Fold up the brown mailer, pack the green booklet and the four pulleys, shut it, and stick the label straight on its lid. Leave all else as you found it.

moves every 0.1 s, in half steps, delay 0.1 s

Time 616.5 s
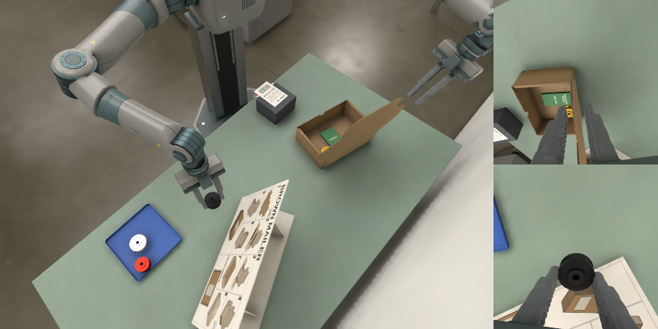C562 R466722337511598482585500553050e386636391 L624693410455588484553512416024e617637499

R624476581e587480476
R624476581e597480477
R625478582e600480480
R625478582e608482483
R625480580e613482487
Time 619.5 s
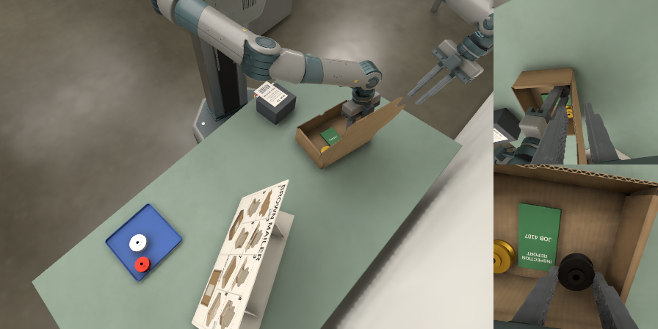C562 R591743408511598483585500553050e502651416 L625693410455588484553512416024e618637499

R497510500
hold
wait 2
R496496502
hold
R496496502500500500514
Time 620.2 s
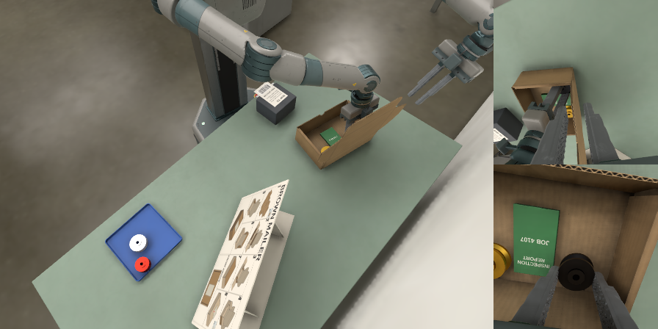C562 R591745407511598482585500553050e502652416 L625693410455588484553512416024e618637499

R497492500500500500512
R497474500
R497432500
R494394500
R489372498499500499500e485424486
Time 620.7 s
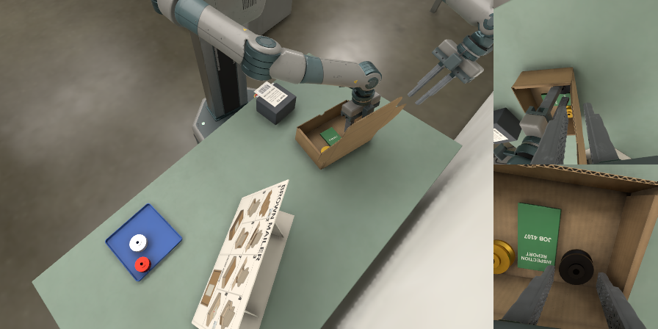C562 R591737407511598482585500553062e501647415 L625693410455588484553512416024e618637499

R470382489
R435418470499500499500
R402456450499500499500
R378482437499500499500e393468421
R370494432499500499500e385472424
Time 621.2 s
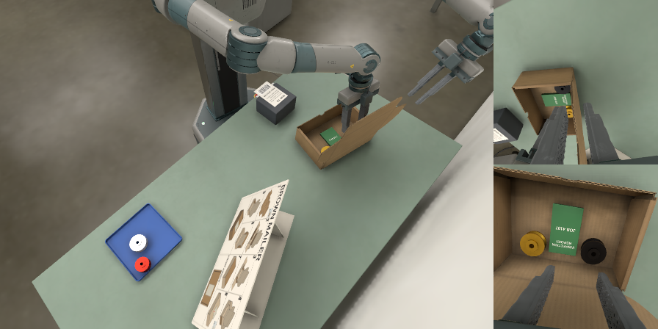C562 R579721401512597481585500553062e488635405 L625693411455588484553512416024e618637499

R367498432
R368498433
R368500433500500500500
R368500433e380494450
R367502432e379492457
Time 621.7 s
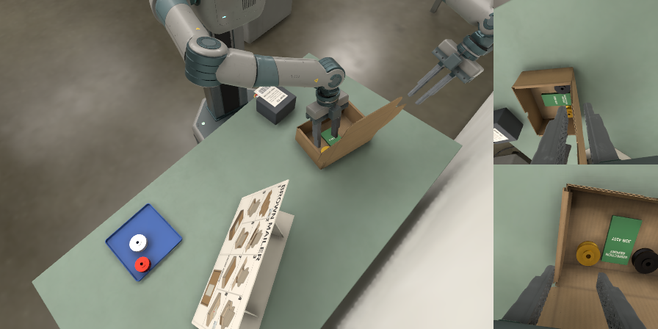C562 R553722387513597480585499553062e463631392 L625693411455588484553512416024e618637499

R367500432499500501500
R368502433
R368502433497500500500
R370502432e376502481
R370502432
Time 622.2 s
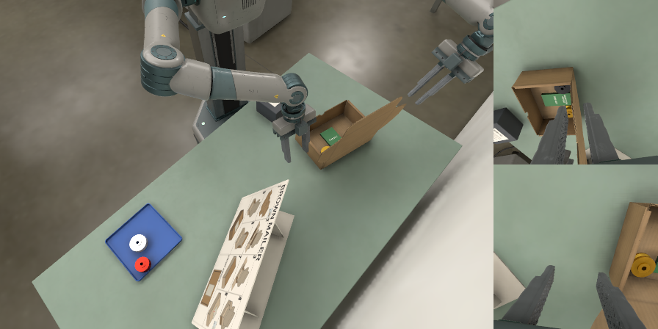C562 R527722374513597479585500553062e437630385 L625693410455588484553512416024e618637499

R370502432
R368502433500502500500
R368504433e380510504
R368504433e383510509
R370504432499500499500e386510515
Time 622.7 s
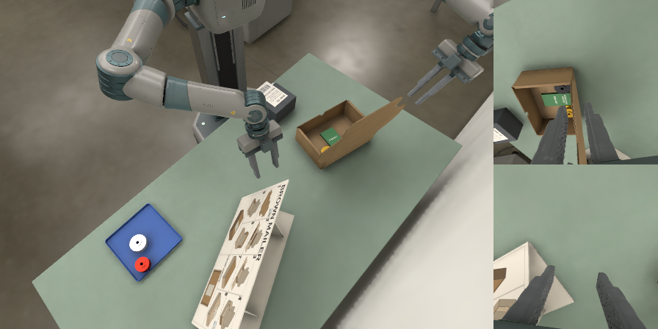C562 R502723360514597479585500553062e412631385 L625693410455588484553512416024e618637499

R371502433e390512519
R371502433
R370502435
R370504435499500501500
R370504432e413518529
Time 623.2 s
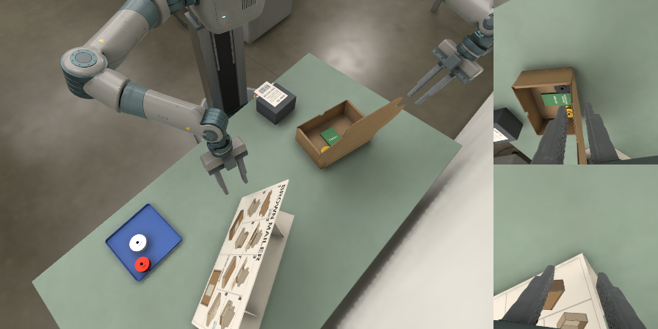C562 R478724348515597478585499553062e393633389 L624693410455588484553512416024e618637499

R371504433497500500500e421516530
R371504433e429512530
R371504433
R371504433
R371504433497502500500
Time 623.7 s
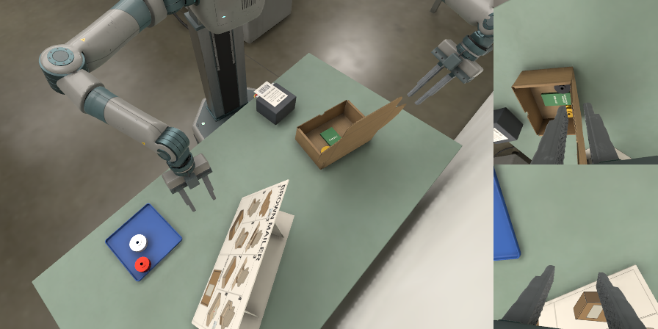C562 R453725334515596477585499553062e376636395 L624693410455588484553512416024e618637499

R371504433
R371504433e463514523
R371504433497500500500e470516518
R371504433e478512515
R373504435497500500500e485518508
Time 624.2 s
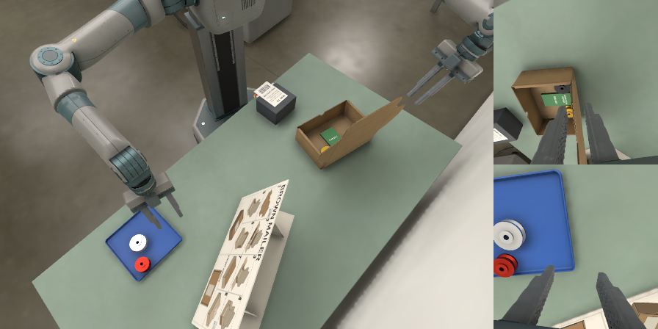C562 R425727319515596477585499553062e365641401 L624693410455588484553512416024e617637498

R370508435496500499500e493516502
R381518440
R405544453496500499500
R435558467496502499500
R464548483
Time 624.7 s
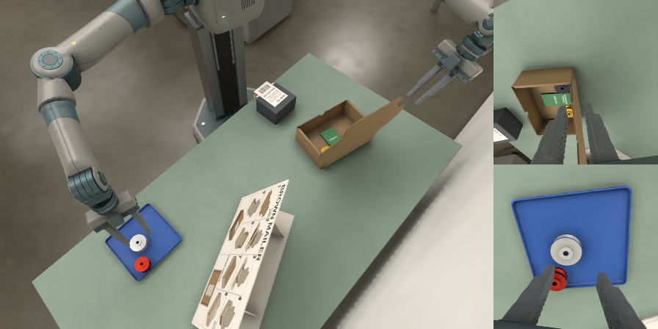C562 R403733307517595475585499553062e364645402 L624693410455588484553512416024e617637498

hold
hold
hold
R500496503499500501500
hold
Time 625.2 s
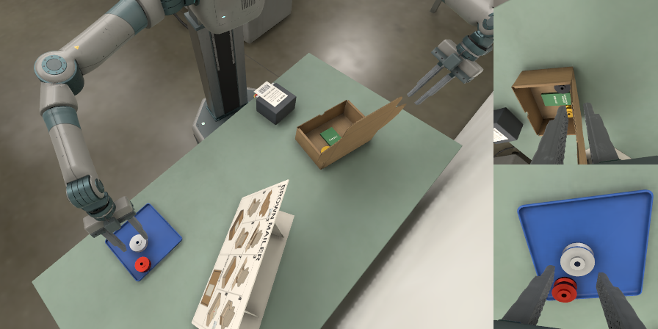C562 R401736306517595474585500553062e364647402 L624693410455588484553512416024e617637499

hold
R503516503500500500509
R502536504
R502546504
R500540503
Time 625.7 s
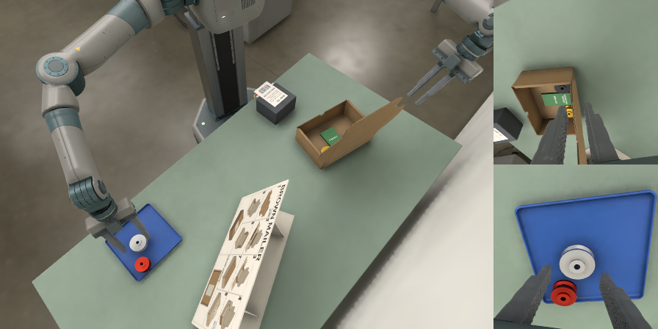C562 R401740306516595474585500553071e364648401 L624693410455588484553512416024e617637498

R500524503
hold
hold
hold
R500498503500500500474
hold
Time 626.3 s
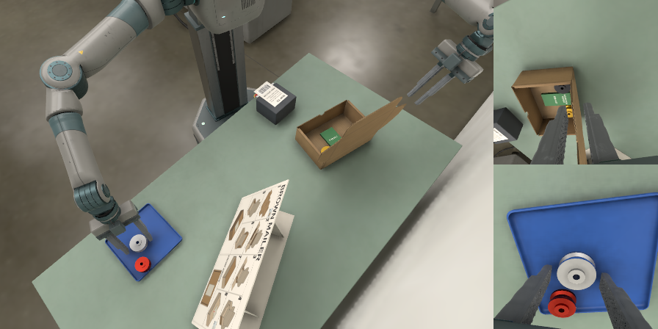C562 R401744306516595474585500553071e366650401 L624693410455588484553512416024e617637499

hold
hold
R502490504
R506462505
R516430512e489470506 Le494506489
R549424532e486466509
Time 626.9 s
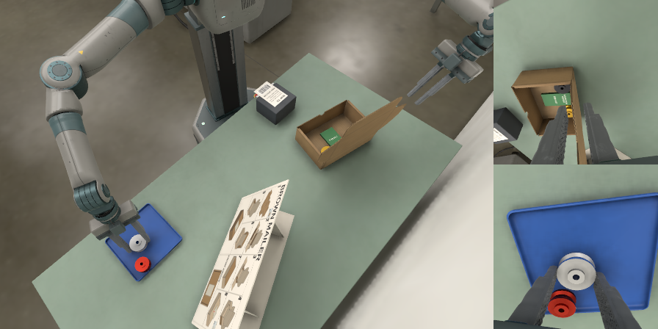C562 R401744306516595474585500553054e365650401 L624693410455588484553512416024e617637498

R584440556e486466512
R611462575e495472506
R622472580
R625478582
R627478584
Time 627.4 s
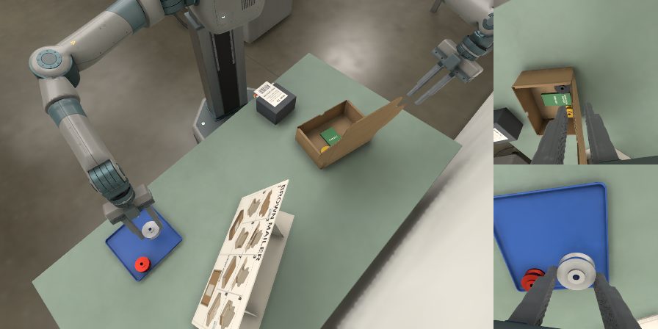C562 R419733317516595474585500553054e362643403 L624693410455588484553512416024e617638498

R627478587
R627478587e539480476
R628480585
R627480584
R627482584
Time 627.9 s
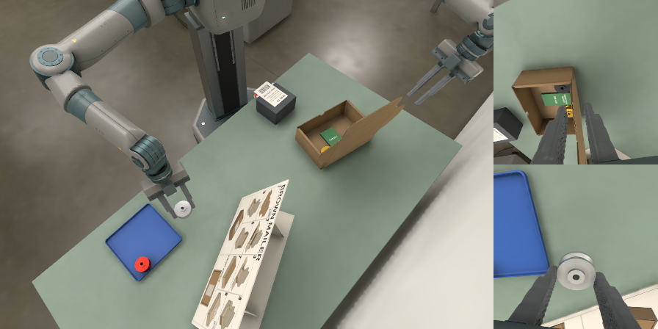C562 R444729334516595474585500552054e368639399 L624693410455588484553512416024e617637498

R627480584e569482463
R627482584e579478461
R625482585e588474461
R625482585
R625482585
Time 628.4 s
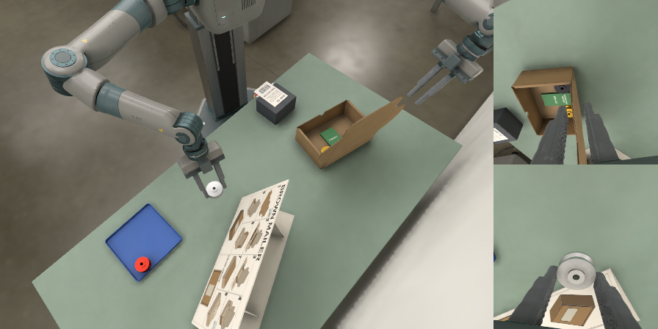C562 R467726348516595474585500553054e379636394 L624693410455588484553512416024e617637498

R627482584
R627482584e616480468
R627482584
R627480584
R625482585
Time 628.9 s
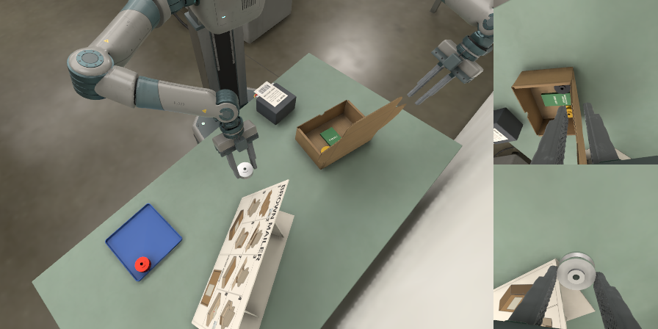C562 R492723364516595474585500553054e400632387 L624693410455588484553512416024e618637499

R624482584e635486489
R624484584e640486495
R625482582e642486502
R627484584e643490509
R625484582e642494517
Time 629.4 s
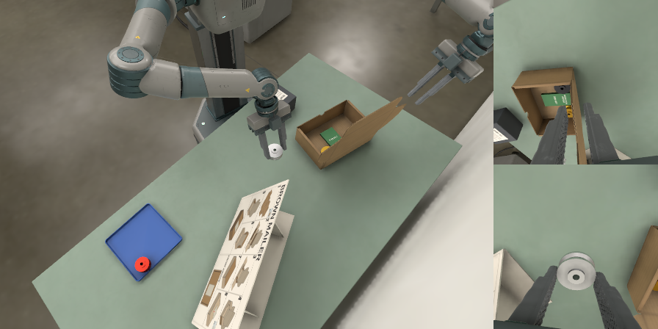C562 R520720382516595474585500553054e432628385 L625693410455588484553512416024e618637499

R625484582e641496524
R624486584e640500531
R624486584e639502538
R619492580e632506542
R596520567
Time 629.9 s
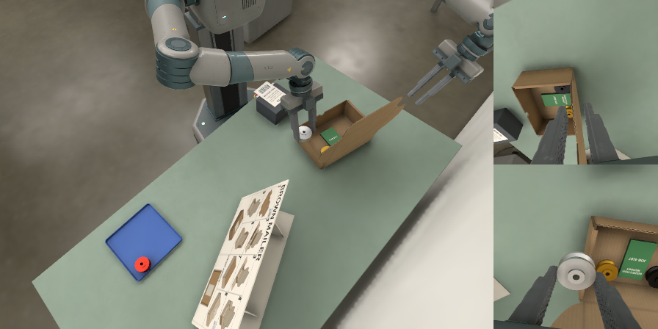C562 R545717398516595474585500553054e460627391 L625693410455588484553512416024e618637499

R566552547
R534580525
R513596509
R503600503
R499598501e517570502
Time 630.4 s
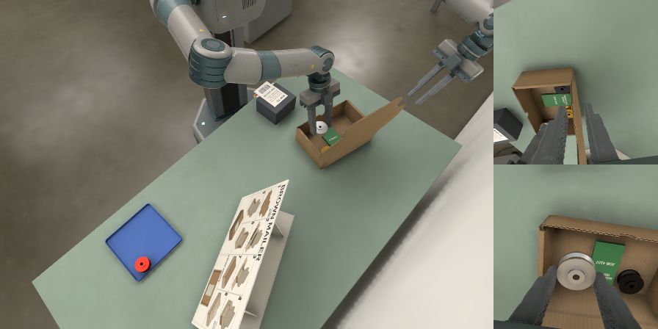C562 R556730405516595474585500553054e471638394 L625693410455588484553512416024e618637499

R497580503e517552505
R497560503e514542505
R496534502e510526504
R496516502
hold
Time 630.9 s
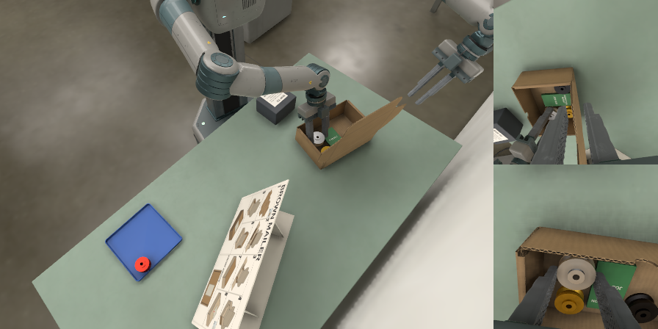C562 R557744405516595474585500553054e473645395 L625693411455588484553512416024e618637499

hold
hold
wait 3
R494498500
hold
hold
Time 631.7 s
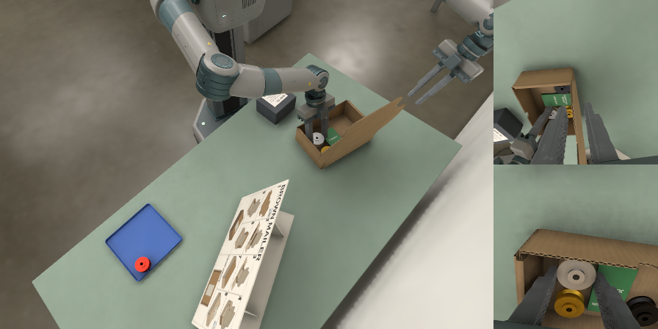C562 R556744405516595474585500553054e473645395 L625693411455588484553512416024e618637499

hold
hold
R497494500500500500514
R497484500500500500508
R497446500
R497406500
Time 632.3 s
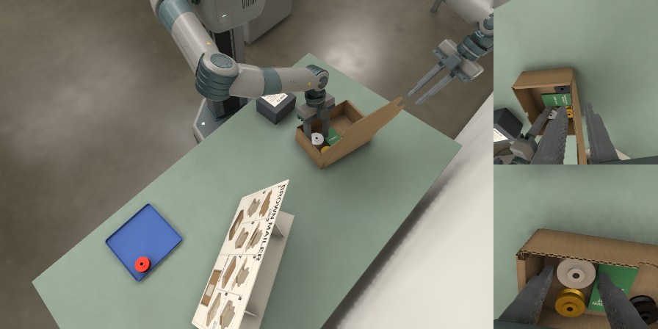C562 R556742405516595474585500553062e472644394 L625693410455588484553512416024e618637499

R494376497499504499500e484422499
R487374493497508500500
R456404471497512500500
R424440447497516500500
R396472424497516500500e399480465
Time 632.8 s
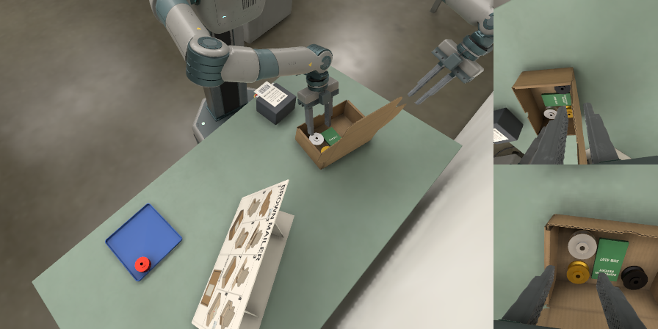C562 R551722401515595472588500548062e465630393 L625693411455588484553512416024e618637499

R384488413499516499500e387488464
R382494410497512500500e385494468
R383496412497512500500e384498472
R383498414497510500500e384500478
R383500414499510499500e383504482
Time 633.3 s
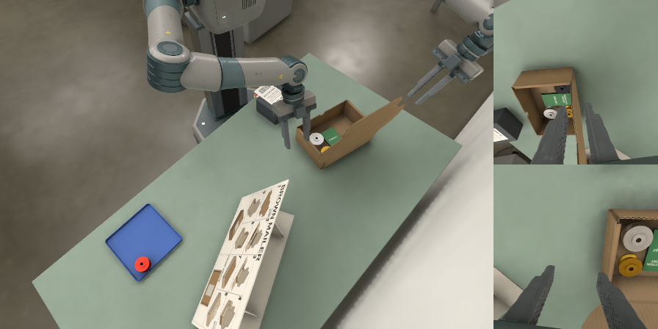C562 R529720384513594469592500540062e442628386 L625693410455588484553512416024e618637499

R383502412499508499500e383506488
R382502410499508501500
R383502412499508501500
R383502412499508501500
R384504413497508500500e394516506
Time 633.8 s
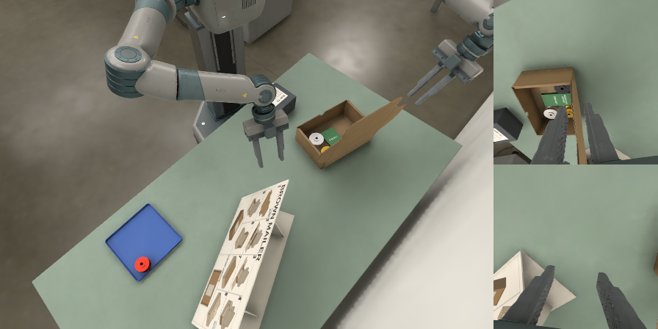C562 R506721366512594468594500535062e418630385 L625693410455588484553512416024e618637499

R383504412497508500500e397510511
R383504412497508500500e403512514
R384502413499508499500e409514517
R384504413499508499500e412514519
R384504413497508500500
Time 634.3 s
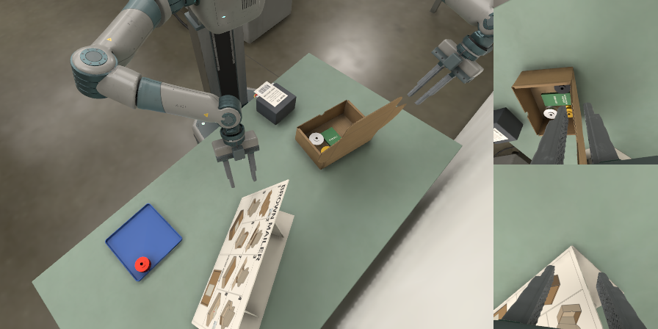C562 R485722350510594466595500530062e401631387 L625693410455588484553512416024e618637499

R384504413497508500500
R384504413497508500500
R384504413497508500500e441520519
R384506413497508500500e450512519
R384506413497508500500
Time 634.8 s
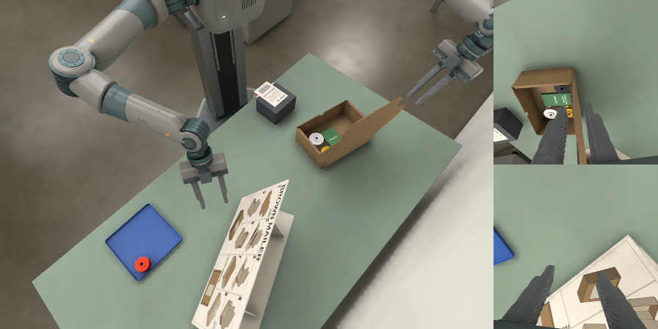C562 R460724330509593465597500525062e382635392 L624693410455588484553512416024e618637499

R384506413497508500500
R384504413497508500500
R384504413497510500500
R384506413497510500500e487514505
R384506413497510500500
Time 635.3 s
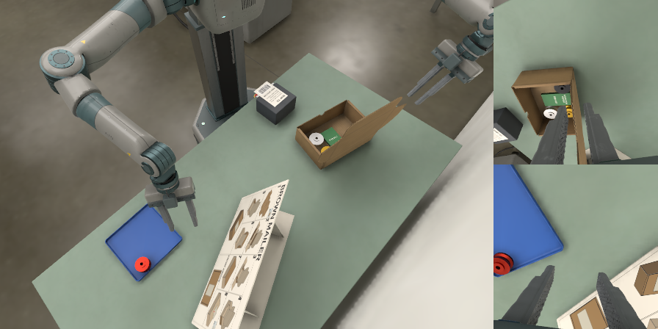C562 R437725313507593463598500519062e374639396 L624693410455588484553512416024e618637499

R384506413497510500500
R384506413496512499500
R384508413496514499500
R389514417494516500500
R412538436494516500500e535534480
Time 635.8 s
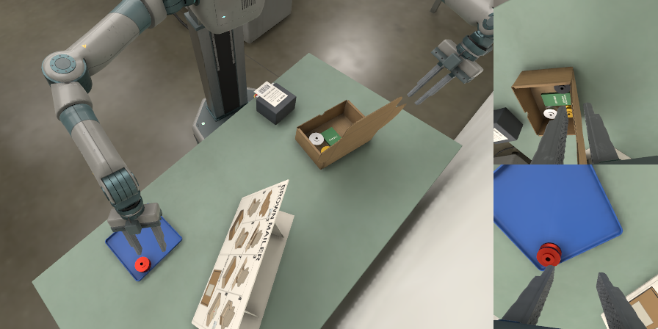C562 R417727297505592462599499512062e374642396 L624693410455588484553512416024e618637499

R439558457494516500500e535534480
R468554479496512502500
hold
hold
R500500503
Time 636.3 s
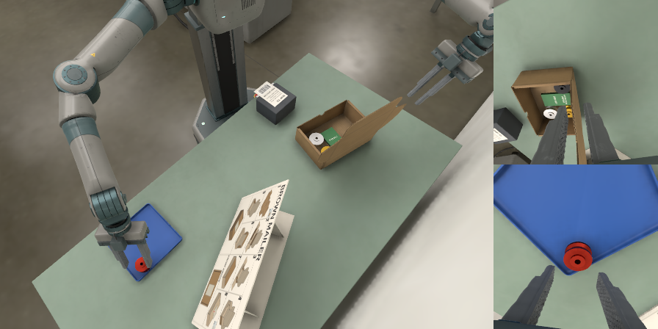C562 R406736289502592460600500504062e379647393 L624693410455588484553512416024e618637499

hold
hold
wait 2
R504496504
hold
hold
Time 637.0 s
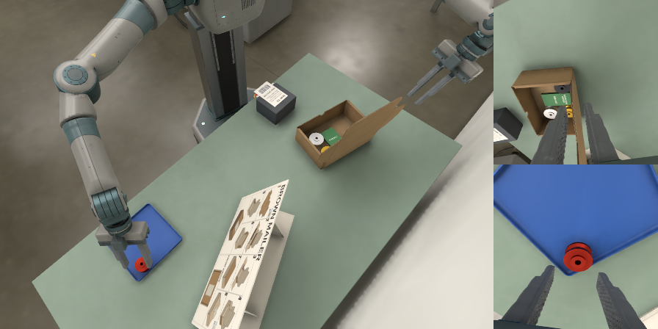C562 R407736289501591460600500504062e379647393 L624693410455588484553512416024e618637499

hold
R502496504
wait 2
R500516503
R499534501
R499544501
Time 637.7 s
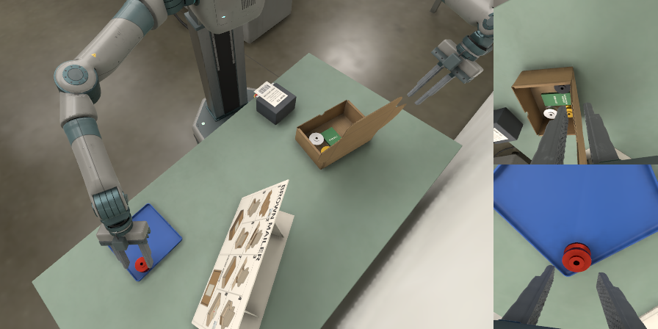C562 R407739289501591460600500504062e379649393 L624693410455588484553512416024e618637499

R499540501
R500526503
hold
hold
hold
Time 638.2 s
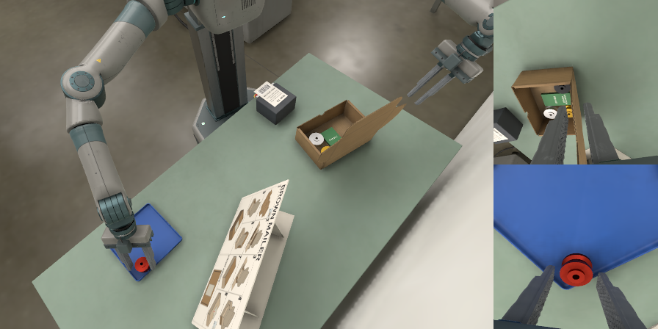C562 R407744289501591460600500504062e381652392 L624693410455588484553512416024e618637499

R502496504500500500474
hold
hold
hold
R500490503
R502460504500498500500
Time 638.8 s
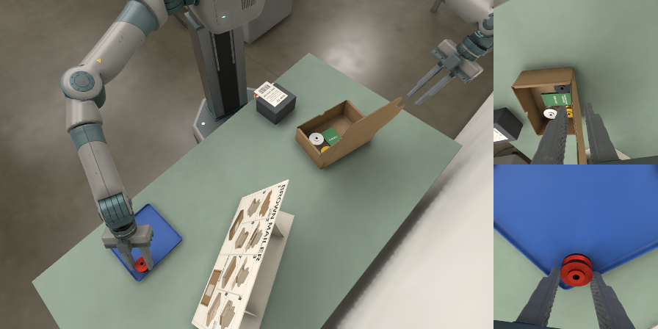C562 R407744289501592460600500504045e381652392 L624693410455588484553512416024e618637499

R509428511499494499500
R538422535499488499500e472456513 Le494506489
R573436562500484500500
R603458583500484500500
R617470591500486500500
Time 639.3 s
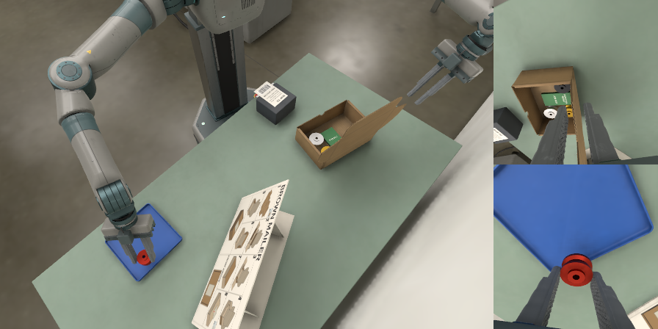C562 R416733296504591459599500511045e375644395 L624693410455588484553512416024e618637499

R620478594501488499500e499478501
R620480594501490499500e508480497
R620480594503490500500e518480492
R622478595500490500500e529480486
R622480595500490500500e537478483
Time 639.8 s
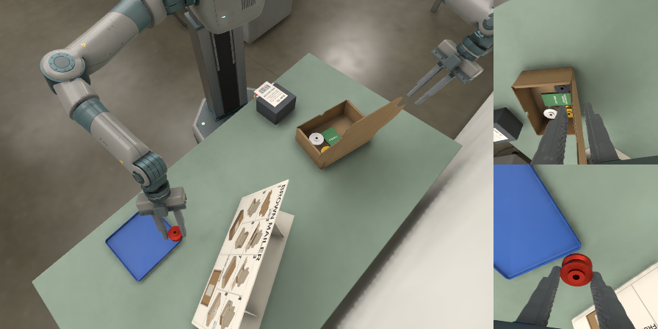C562 R437730312507591460598500518045e374641396 L624693410455588484553512416024e618637498

R622482595500492500500
R622482595503492500500
R621482592501492499500
R621482592501492499500e568486473
R620484594500492500500e577482473
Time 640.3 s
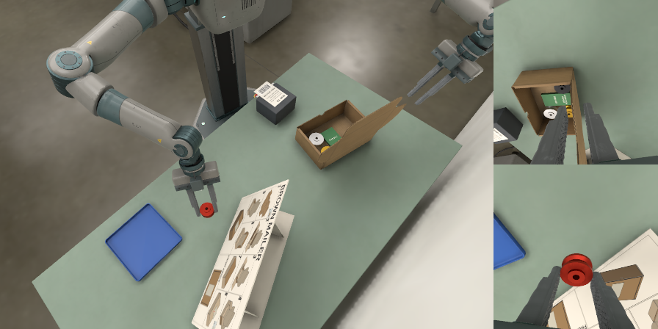C562 R464726332510591460597500524045e383636392 L624693410455588484553512416024e618637498

R620482594500494500500e585480472
R620484594500494500500e592480473
R621484592500494500500
R621484592500492500500
R620484594e611488480
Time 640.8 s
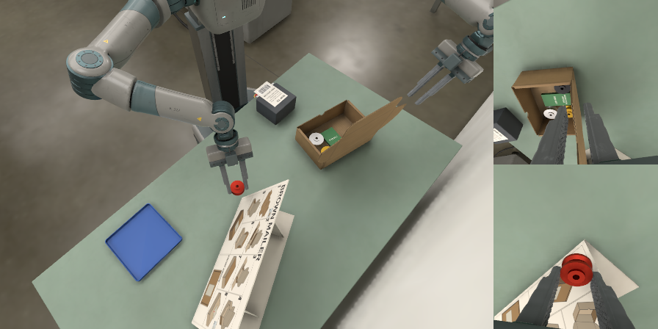C562 R488723350511591460596500528045e401633387 L625693410455588484553512416024e618638499

R620484594501492499500e615490484
R619484593501492499500e621486489
R619486593501492499500e623490493
R619486593500492500500e629492499
R620486594e632494504
